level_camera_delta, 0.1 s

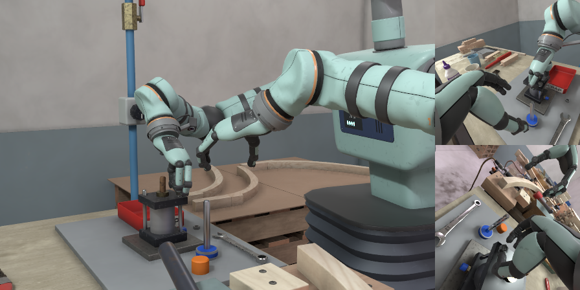R -72 232 887, 0 100 0, 40 0 -92, 14, tips 15 19 90, 15 55 91, 6 36 60. L 19 146 778, -7 82 57, 99 0 11, 60, tips 12 -3 105, 20 -75 105, 6 -76 105. Base. Camera 346, 0 15 99, 100 0 0

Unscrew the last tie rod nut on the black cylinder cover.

R500500500500501500497t500504500i500501500m500500501 L500500500500500500501t500500500i500500500m500500500
